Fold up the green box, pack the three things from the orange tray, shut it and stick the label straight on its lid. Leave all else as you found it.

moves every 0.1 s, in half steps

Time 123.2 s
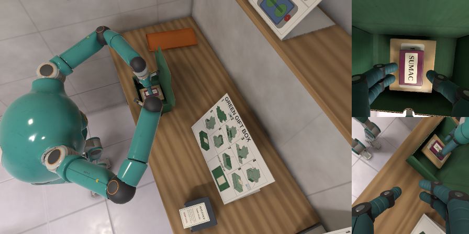C562 R481733378489591540546469583029t500477645i512522646m488523647e462697286 L472761431516598510532504406052t500537645i512470646m488466647e415715480

R548464547530506519500e518510526 L496442500500506502500t500495500i500504501m500506500
R544468542526510525500 L480462494502534502500t500488500i500511501m500512500
R541472538523514530500 L463484490504566502500t500488500i500512500
R537476534521520536500 L455492488502580502500t500488500i500505500m500511500
R535480531520526540500 L453492488502582502500t500495500i500505500m500506500e473500528
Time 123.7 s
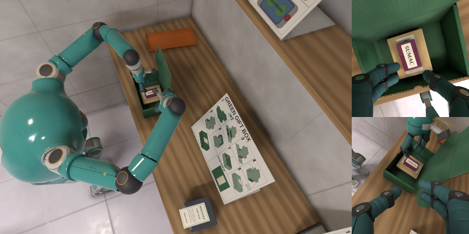C562 R493724390474574562564465568029t500477645i512522646m488523647e467701294 L466752429518598505491506401036t500528645i512475647m488474647e411712483

R533484529518528542500e515528513 L453492488502582502500t500495500m500505500e472498523
R532484527518528542500e519542514 L457494486502582502500t500498499i500504499m500503499
R530484527518528542500e519552510 L468504477504582502500t500492498i500506498m500507498
R532482527518528542500e517552510 L485512466504582500500t500499500i500501500m500501500
R532484527518528544500e515550509 L502526456506582501500i500499501
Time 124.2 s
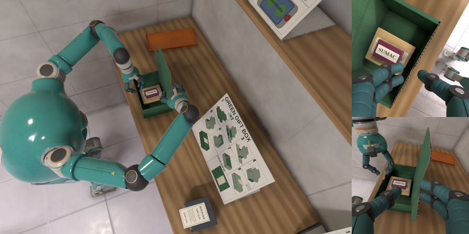C562 R501719399468550581589488543029t500477645i512522646m488523647e472712299 L456752423517598493424509436021t500520644i512481646m488482646e407713487

R528486525516526540500e512542505 L515534451506576501500m500497501
R517490516510516525500e506524501 L513522467502548498500
R506498505503506508500e500508500
L498500500500502500500
hold
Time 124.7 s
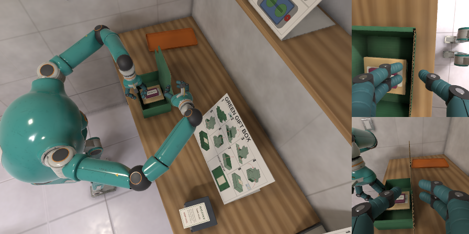C562 R505717403470537588595503531029t500477645i512522646m488523647e473717299 L458757416514598490406511468026t500522645i512479647m488479647e412717483

R500500500
R497500510 L502508500
R492500523e505510514 L500516500e500504500
R486500539e510520527 L500530500e500518504
R485500551e509522535 L500538500
